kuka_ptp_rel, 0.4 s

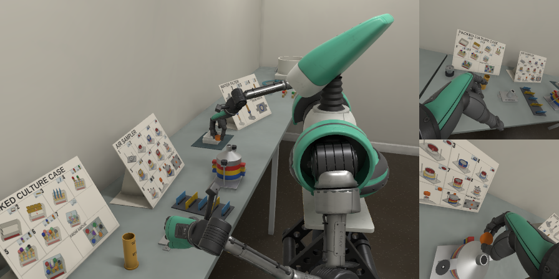R joints 35 101 -42 119 58 -61 70, 420 -471 208, 0 -2 -100, 82 -58 1, 22, tips 16 27 124, 23 64 126, 5 64 125, -10 43 56, -22 42 51. L joints -6 26 36 122 86 -86 21, 378 284 242, 0 -82 -57, -100 1 -1, 68, tips 15 9 124, 15 -103 125, 6 -44 74, -10 -40 66, -21 -39 60. Torso joints 350. Base. Camera 154 1136 828, 17 -92 -36, -98 -18 -1

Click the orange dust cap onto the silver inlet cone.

R: PTP_REL {A1 1.16, A2 10.18, A3 -6.70, A4 6.23, A5 0.59, A6 7.97, A7 3.58}
R: GRIP(7.1)
L: PTP_REL {A1 0.08, A2 0.04, A3 -0.14, A4 -0.02, A5 -0.09, A6 0.05, A7 0.08}
L: GRIP(67.6)
